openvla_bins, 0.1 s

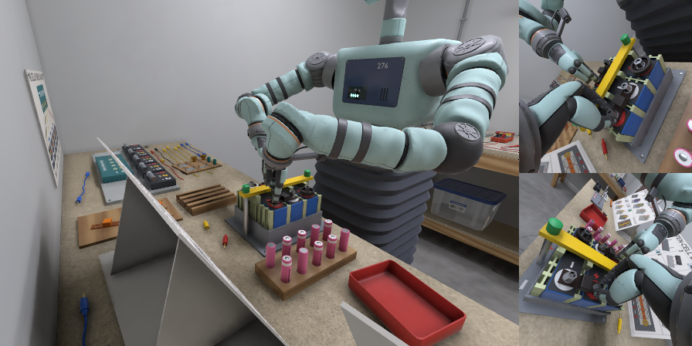R 20 15 717, -2 94 35, 21 35 -91, 2, tips 13 28 104, 13 50 105, 5 37 58. L 36 54 608, -1 94 33, 22 33 -92, 1, tips 12 -30 104, 14 -50 105, 6 -36 58. Base. Camera 378, 2 -94 -34

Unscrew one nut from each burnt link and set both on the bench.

128 128 128 129 87 113 1 128 129 128 128 127 128 128 128 127 129 128 128 128 87 113 0 128 128 128 128 128 128 128 128 128 128 128 128
